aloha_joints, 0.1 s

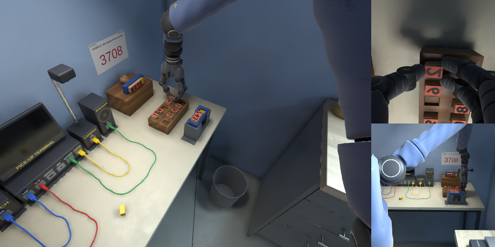R joints -30 130 -15 92 -37 32 -57, 622 -813 81, 0 0 -100, -99 15 0, 22, tips 0 -23 176, 15 22 178, -15 22 178. Torso joints 613. Base. Camera 344 -139 665, 19 -65 -74, -94 -34 6
[-0.532, 2.261, -0.262, 1.604, -0.642, 0.550, -1.000, 0.15, 0.000, -0.023, 0.176, 0.015, 0.022, 0.178, -0.015, 0.022, 0.178, 0.613, 0.000, 0.000, 0.000]

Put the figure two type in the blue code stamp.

[-0.482, 2.280, -0.284, 1.617, -0.663, 0.575, -1.006, 0.05, 0.000, -0.016, 0.174, 0.015, 0.017, 0.177, -0.015, 0.016, 0.176, 0.613, 0.000, 0.000, 0.000]
